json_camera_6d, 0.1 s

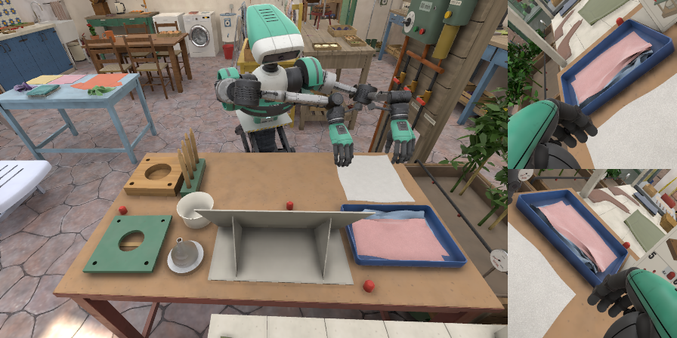R 344 -43 942, 4 82 58, 18 56 -81, 60, tips 15 9 125, 21 84 126, 4 84 126, -13 85 122, -28 87 109. L 539 -53 938, 4 82 58, 5 -58 82, 60, tips 15 -9 124, 21 -84 125, 4 -84 125, -12 -85 122, -28 -87 109. Base. Camera 696, -3 -77 -63
{"right": {"position": [0.344, -0.043, 0.942], "rotation": [0.982, -0.141, 0.125, 0.183, 0.561, -0.807], "gripper": 0.060, "thumb": [0.015, 0.009, 0.125], "index": [0.021, 0.084, 0.126], "middle": [0.004, 0.084, 0.126], "ring": [-0.013, 0.085, 0.122], "little": [-0.028, 0.087, 0.109]}, "left": {"position": [0.539, -0.053, 0.938], "rotation": [-0.998, 0.004, 0.066, 0.052, -0.577, 0.815], "gripper": 0.060, "thumb": [0.015, -0.009, 0.124], "index": [0.021, -0.084, 0.125], "middle": [0.004, -0.084, 0.125], "ring": [-0.012, -0.085, 0.122], "little": [-0.028, -0.087, 0.109]}, "base": [0.000, 0.000, 0.000]}

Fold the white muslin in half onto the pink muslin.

{"right": {"position": [0.367, -0.039, 0.957], "rotation": [0.994, -0.090, 0.069, 0.109, 0.594, -0.797], "gripper": 0.060, "thumb": [0.015, 0.010, 0.125], "index": [0.021, 0.084, 0.126], "middle": [0.004, 0.084, 0.126], "ring": [-0.013, 0.085, 0.122], "little": [-0.028, 0.087, 0.109]}, "left": {"position": [0.563, -0.041, 0.945], "rotation": [-0.993, -0.038, 0.116, 0.115, -0.599, 0.793], "gripper": 0.060, "thumb": [0.015, -0.009, 0.124], "index": [0.021, -0.084, 0.125], "middle": [0.004, -0.085, 0.125], "ring": [-0.012, -0.084, 0.122], "little": [-0.028, -0.087, 0.109]}, "base": [0.000, 0.000, 0.001]}
